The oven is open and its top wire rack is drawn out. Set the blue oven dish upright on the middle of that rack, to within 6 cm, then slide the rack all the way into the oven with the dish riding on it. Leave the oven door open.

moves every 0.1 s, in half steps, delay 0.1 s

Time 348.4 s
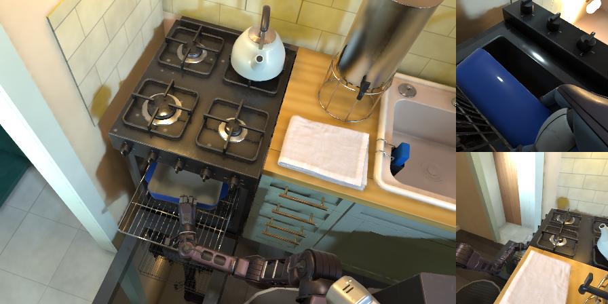C559 R480821385500557582489418557024t515510605i518555605m504537600r490545602l478548591e547806314

R500522498490500497500t497542486i499491498m500496498
R502512498493500497500i499490498m501495498
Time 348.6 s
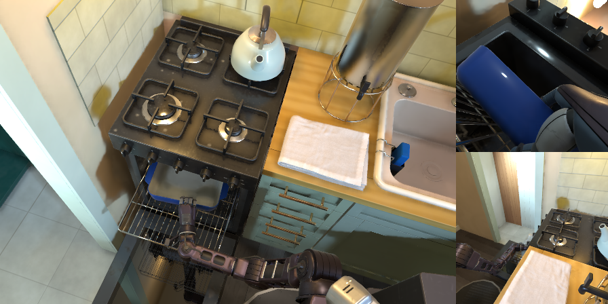C559 R480824385500560580489420560021t513512605i517555605m504536599r490545602l477549591e547805314

hold
hold
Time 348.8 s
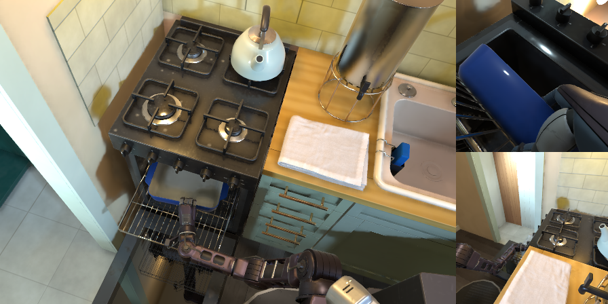C559 R480825385501561579489421561019t513512605i517554605m504534599r490545602l477550591e547805314

hold
R501498494492500497500t498521496i500495499m500499499
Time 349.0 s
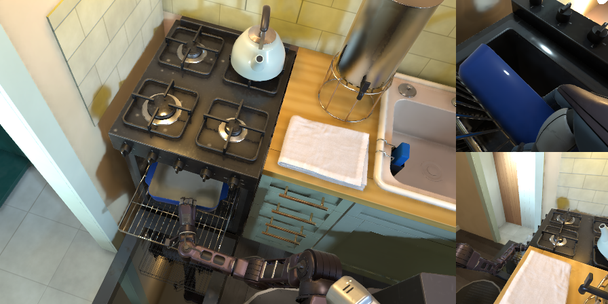C559 R480825385501561579489421561019t513512605i517554605m504534599r490545602l477550591e547805314

R501494490t500499500i500500499m500501500
R500492486t500497500i500502500m500502500r500502500l500502500
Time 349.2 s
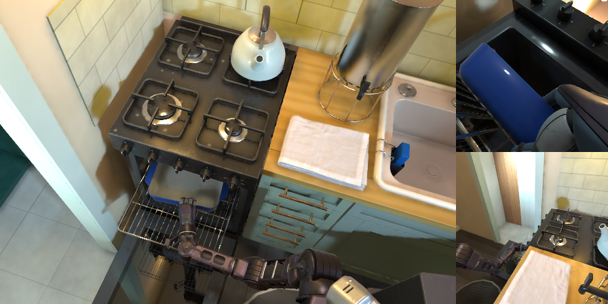C559 R480825384501564577489424563020t514512605i517554604m504534599r490545602l477550591e547806313

R500492486t499496499i500505500m499504500r500505500l500505500
R500492486t499494499i500512501m498516503r500517500l500510501
